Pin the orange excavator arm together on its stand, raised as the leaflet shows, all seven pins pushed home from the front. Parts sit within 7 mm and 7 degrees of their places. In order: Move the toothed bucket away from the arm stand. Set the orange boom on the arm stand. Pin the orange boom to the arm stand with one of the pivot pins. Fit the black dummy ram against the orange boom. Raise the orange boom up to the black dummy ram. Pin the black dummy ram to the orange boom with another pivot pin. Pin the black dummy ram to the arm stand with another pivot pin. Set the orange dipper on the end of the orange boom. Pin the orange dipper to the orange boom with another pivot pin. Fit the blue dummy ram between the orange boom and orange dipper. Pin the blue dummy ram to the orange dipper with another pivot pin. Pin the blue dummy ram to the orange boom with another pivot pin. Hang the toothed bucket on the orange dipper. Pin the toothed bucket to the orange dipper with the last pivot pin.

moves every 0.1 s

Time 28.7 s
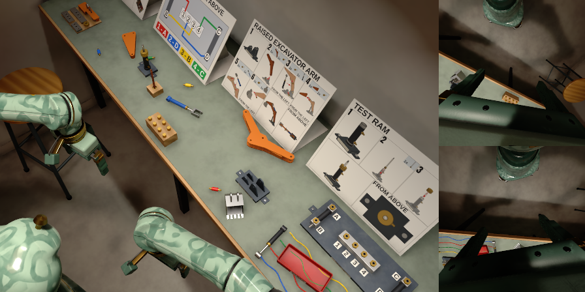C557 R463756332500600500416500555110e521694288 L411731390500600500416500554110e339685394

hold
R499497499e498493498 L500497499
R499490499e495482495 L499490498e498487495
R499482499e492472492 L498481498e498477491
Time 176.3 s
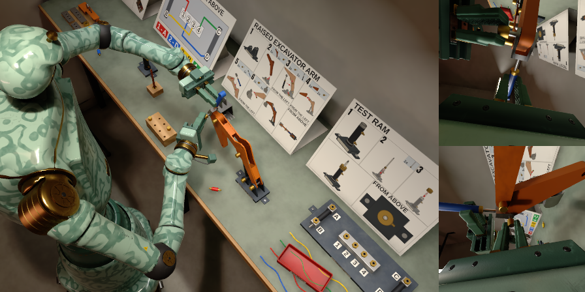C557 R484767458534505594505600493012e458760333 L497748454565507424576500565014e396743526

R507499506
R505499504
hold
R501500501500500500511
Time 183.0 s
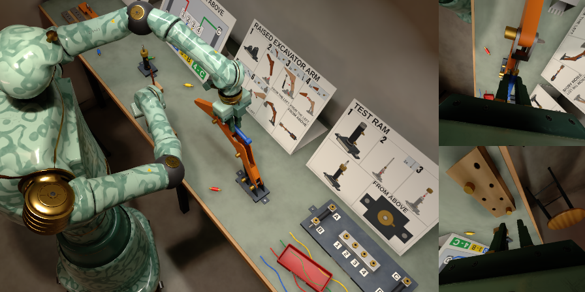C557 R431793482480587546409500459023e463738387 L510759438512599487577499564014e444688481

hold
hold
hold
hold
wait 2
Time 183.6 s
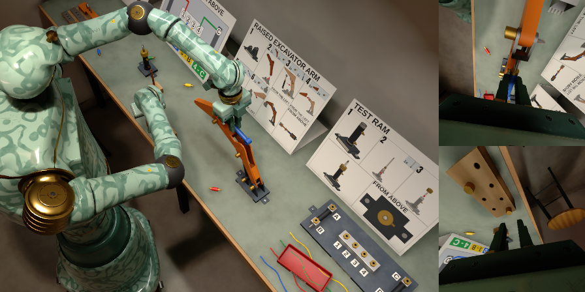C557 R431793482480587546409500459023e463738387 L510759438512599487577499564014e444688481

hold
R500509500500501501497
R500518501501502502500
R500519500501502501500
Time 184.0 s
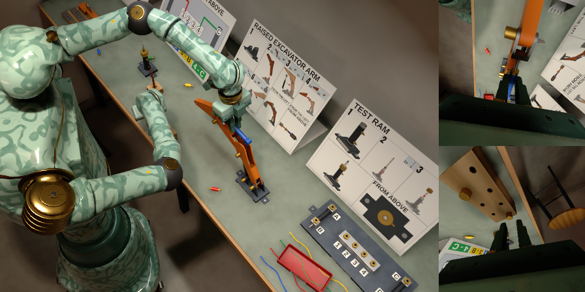C557 R431798482479586547408499461020e461741386 L510760438512599487577499564014e444688481

R500515499
R499508499
R500502500
R500500500
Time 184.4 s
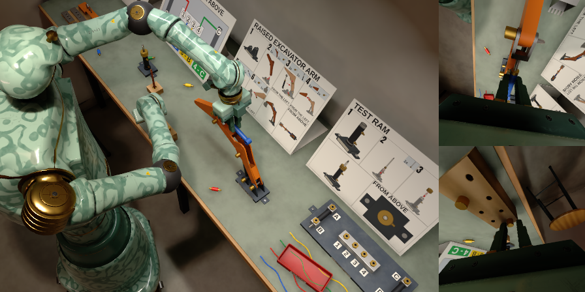C557 R431801482480586547408499461020e460743386 L510759438512599487577499564014e444688481

R500500500500500500479
hold
hold
hold
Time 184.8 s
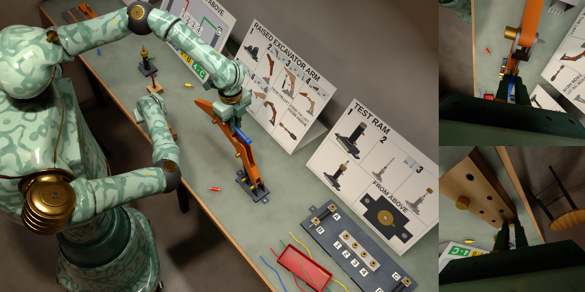C557 R431801482480586547408499461012e460743386 L510759438512599487577499564014e444688481

hold
hold
hold
hold
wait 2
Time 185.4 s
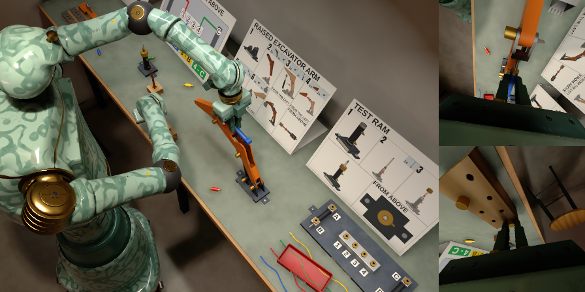C557 R431801482480586547408500461012e460743386 L510760438512599487577499564014e444688481

hold
hold
hold
hold
hold
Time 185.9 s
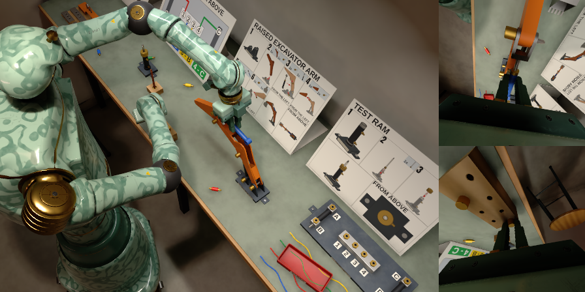C557 R431801482480586547408500461012e460743386 L510760438512599487577499564014e444688481

hold
R499490500
R499480500
R500468499e511480501
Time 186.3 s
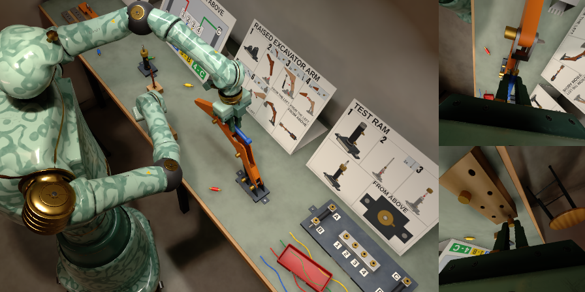C557 R431797482480586547408499461012e461741386 L510759438512599487577499564014e444688481

R503462497502499499500
R516469486508496494500
R529480474514493488500
R536487467516492485500
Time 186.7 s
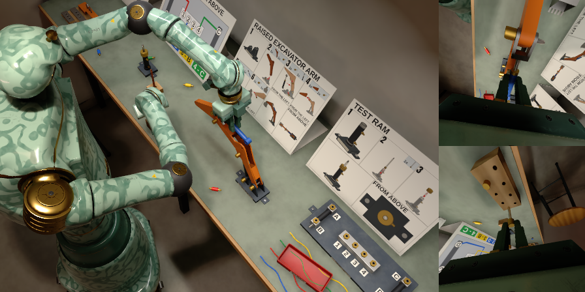C557 R438784476485582555411513457012e470735376 L510760438512598487577499564014e443688481

R538490466517493483500
R538491467517493482500
R537491467516493481500
R538491465515494480500
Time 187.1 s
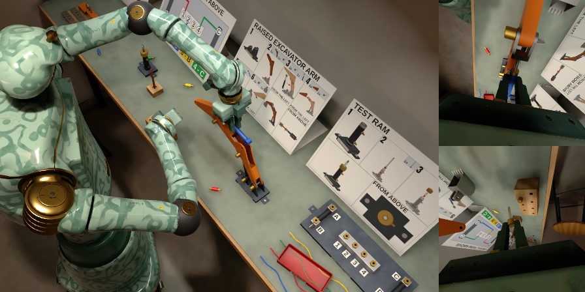C557 R452781463497570572421542455012e475738351 L510759438512599487577499564014e443688481

R538491465515495480500
R538490466514496479500
R538490465514497478500
R538490465513498478500
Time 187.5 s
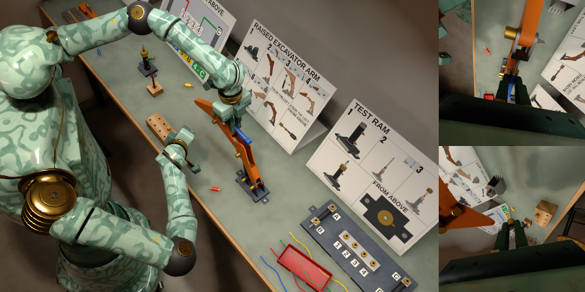C557 R471776446512549586446576465012e472740327 L510759438512599487577499564014e443688481

R538489465513499477500
R538489465512500477500
R538490464511501477500
R538490464511503476500
